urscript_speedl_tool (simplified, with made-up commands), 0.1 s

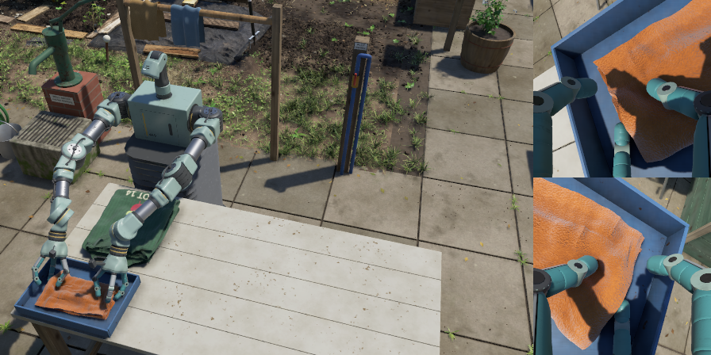R -774 1474 1039, -16 71 -68, -97 2 25, 56, tips 0 -36 147, 31 18 146, -31 18 146. L -550 1477 978, -22 71 -67, -96 -3 29, 57, tips 0 36 146, 31 -18 146, -32 -18 146. Base. Camera 1523, 0 68 73, 100 -1 0

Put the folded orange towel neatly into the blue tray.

right: speedl(in_tool([0.006, 0.011, -0.006, 0.00, 0.00, 0.00]), a=5)
right: rq_move(155)
right: set_thumb([0.000, 0.000, 0.000])
right: set_index([0.000, 0.000, 0.000])
right: set_middle([0.000, 0.000, 0.000])
left: speedl(in_tool([0.007, -0.017, -0.006, 0.00, 0.00, 0.00]), a=5)
left: rq_move(154)
left: set_thumb([0.000, 0.000, 0.000])
left: set_index([0.000, 0.000, 0.000])
left: set_middle([0.000, 0.000, 0.000])
set_base([0.000, 0.000, 0.00])
